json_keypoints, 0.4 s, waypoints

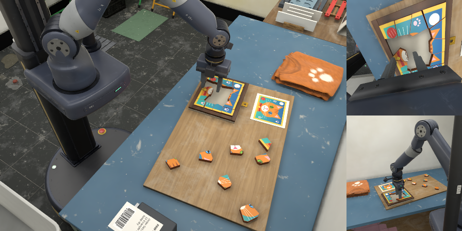R 415 331 55, 0 0 -100, 95 32 0, 48. Base. Camera 844 -360 798, -44 49 -75, 75 67 0
{"arm": {"points": [415.0, 331.4, 174.5, 383.1, 320.3, 54.5, 447.6, 342.0, 54.6]}, "base": [0.0, 0.0, 0.000]}

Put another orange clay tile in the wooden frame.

{"arm": {"points": [556.2, 295.2, 177.6, 523.6, 287.6, 57.4, 589.7, 303.8, 57.8]}, "base": [-0.2, 0.0, 0.000]}
